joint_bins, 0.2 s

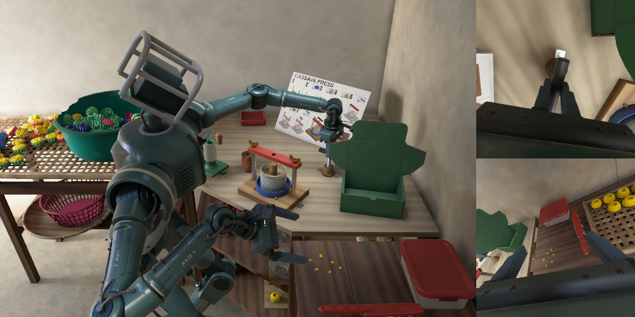R joints 25 74 -6 135 65 -59 -131, 465 -261 293, 82 33 -48, 21 -94 -28, 110. L joints 94 49 -105 53 -82 82 -27, 566 462 100, 1 2 -100, -50 -87 -2, 18. Torso joints 342. Base. Camera 482 -1002 986, -17 83 -53, 98 18 -4

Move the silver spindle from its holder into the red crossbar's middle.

128 128 128 128 128 128 128 255 129 128 128 128 128 129 128 1 128 128 128 128
